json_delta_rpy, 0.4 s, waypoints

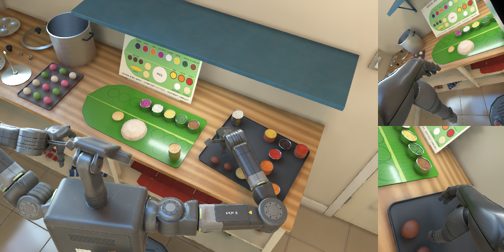R 482 -387 73, 2 0 -100, 97 23 2, 72, tips 15 4 124, 24 90 125, 7 90 126, -10 40 66, -21 39 59. L 224 157 324, 0 0 -100, -100 0 0, 96, tips 15 12 123, 21 -106 124, 4 -106 125, -13 -107 122, -28 -104 102. Base. Camera -357 -304 1307, 60 5 -80, 11 -99 3

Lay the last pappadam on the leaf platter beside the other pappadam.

{"right": {"position": {"x": -95.4, "y": -102.8, "z": -12.6}, "rotation": {"roll": 0.0, "pitch": 0.1, "yaw": 11.4}, "thumb": {"thumb_x": 0.0, "thumb_y": -0.3, "thumb_z": 0.0}, "index": {"index_x": 0.0, "index_y": 0.2, "index_z": 0.0}, "middle": {"middle_x": 0.0, "middle_y": 0.2, "middle_z": 0.0}, "ring": {"ring_x": 0.0, "ring_y": 0.1, "ring_z": -0.2}, "little": {"little_x": -0.6, "little_y": 0.0, "little_z": 0.1}}, "left": {"position": {"x": -1.1, "y": -0.1, "z": 0.3}, "rotation": {"roll": 0.0, "pitch": -0.1, "yaw": 0.0}}}
